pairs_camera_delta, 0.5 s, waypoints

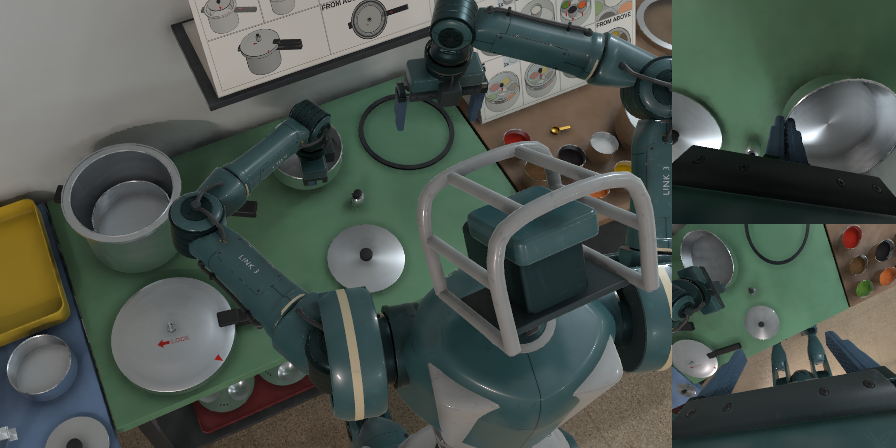R 164 -175 1205, 0 52 86, 99 -14 9, 110. L -51 -94 1507, -2 44 90, -19 -89 42, 3. Base. Camera 1307, 0 -52 -86

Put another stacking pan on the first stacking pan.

R: position x=+0 y=+0 z=+0 | L: position x=-88 y=+3 z=-161 rotation rx=+2.4 ry=-7.6 rz=-8.9 grip=-2
